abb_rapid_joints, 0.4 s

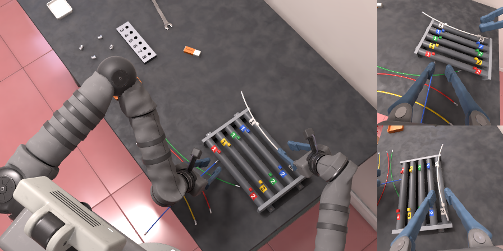R joints 47 44 -42 84 -115 85 -75, 623 -210 97, 21 64 -74, 95 -31 0, 24. L joints 105 -3 -129 124 -164 91 110, 444 -44 88, 67 -8 -74, -12 -99 0, 29. Camera 39 -349 1539, 30 28 -91, 58 -81 -6
T_ROB_R: MoveAbsJ [46.8,43.9,-42.1,83.9,-114.5,84.6,-74.7], vmax, fine, tool0;
T_ROB_R: g_MoveTo 24.3;
T_ROB_L: MoveAbsJ [105.4,-3.3,-128.6,124.2,-164.2,90.8,110.0], vmax, fine, tool0;
T_ROB_L: g_MoveTo 28.9;

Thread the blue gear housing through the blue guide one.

T_ROB_R: MoveAbsJ [46.8,43.9,-42.1,83.8,-114.4,84.7,-74.8], vmax, fine, tool0;
T_ROB_L: MoveAbsJ [103.8,-0.7,-128.5,123.9,-162.0,87.0,107.8], vmax, fine, tool0;
T_ROB_L: g_MoveTo 22.9;
